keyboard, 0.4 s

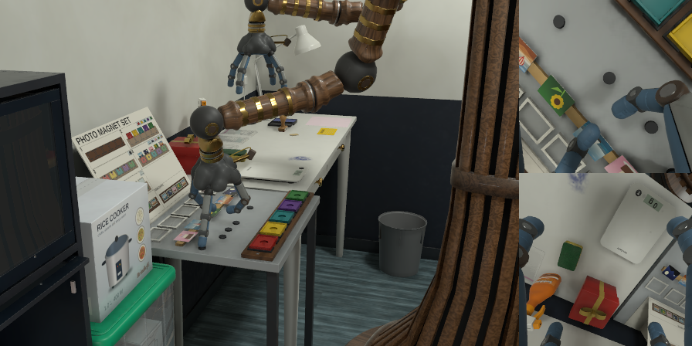R -10 329 2039, 0 100 0, -53 0 -85, 195, tips 0 -110 179, 109 0 179, 0 109 179, -109 0 179. L -104 583 1488, 9 94 32, 96 1 -29, 28, tips 0 24 163, 143 0 160, 0 -23 163, -144 0 159. Base. Camera 631, 0 30 95, 100 0 0

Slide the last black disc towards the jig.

L> d21 r2 s6 ring -2 0 -2
